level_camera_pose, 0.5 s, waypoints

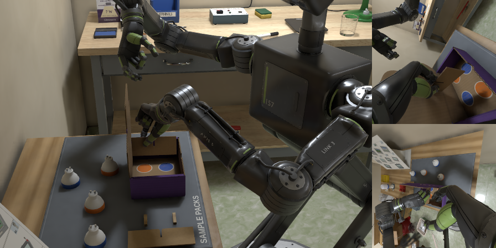R -111 460 1126, 63 35 -70, -62 76 -18, 63, tips 15 8 124, 24 85 125, 7 86 125, -10 40 66, -22 39 60. L -104 621 997, -49 87 2, 11 8 -99, 0, tips 15 -39 124, 25 -51 126, 6 -54 125, -10 -43 57, -22 -42 52. Base. Camera 754, 0 50 87, 100 0 0
R472615532563535430438576482063t500500500i500500500m500500500r500500500l500500500 L474655499451587502511508401000t500500500i500500500m500500500r500500500l500500500 B500500500

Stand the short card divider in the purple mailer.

Rr500500499 L474662499450586504516514402000t502491497i498505498m500504498r500500499l501501500 B500501500
